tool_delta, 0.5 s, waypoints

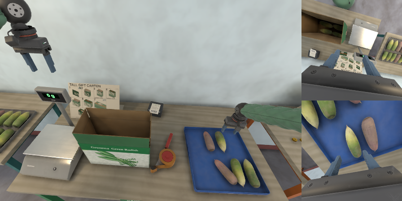R 547 765 538, 0 100 1, -98 0 20, 66. L -444 297 510, -1 100 -7, -100 0 6, 70. Base. Camera 915, 2 68 74, 100 -2 0

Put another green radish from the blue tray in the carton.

R502503525500500494509 L500500500
